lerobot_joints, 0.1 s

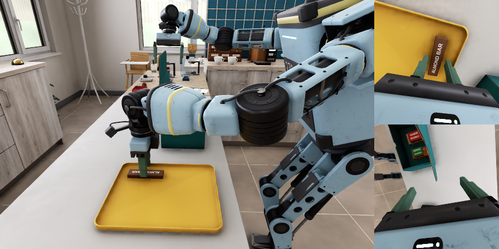R joints 103 23 -56 60 84 -104 -60, 621 -170 280, -2 31 -95, 99 11 1, 110. L joints 82 40 -67 68 69 -86 32, 583 336 35, 0 -1 -100, 12 -99 1, 41. Torso joints 456. Base. Camera 386 850 430, 12 -90 -42, -99 -14 1
{"right_j1.pos": 103.3, "right_j2.pos": 22.6, "right_j3.pos": -56.5, "right_j4.pos": 59.7, "right_j5.pos": 84.0, "right_j6.pos": -103.6, "right_j7.pos": -60.5, "right_grip.pos": 100, "left_j1.pos": 82.3, "left_j2.pos": 39.6, "left_j3.pos": -66.8, "left_j4.pos": 68.3, "left_j5.pos": 69.2, "left_j6.pos": -85.7, "left_j7.pos": 32.1, "left_grip.pos": 37, "t1.pos": 456.3, "forward.pos": 0.0, "left.pos": 0.0, "turn_left.pos": 0.0}

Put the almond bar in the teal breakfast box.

{"right_j1.pos": 103.3, "right_j2.pos": 22.6, "right_j3.pos": -56.5, "right_j4.pos": 59.7, "right_j5.pos": 84.0, "right_j6.pos": -103.6, "right_j7.pos": -60.5, "right_grip.pos": 100, "left_j1.pos": 81.2, "left_j2.pos": 38.6, "left_j3.pos": -67.0, "left_j4.pos": 66.3, "left_j5.pos": 68.5, "left_j6.pos": -84.0, "left_j7.pos": 31.2, "left_grip.pos": 34, "t1.pos": 456.3, "forward.pos": 0.0, "left.pos": 0.0, "turn_left.pos": 0.0}
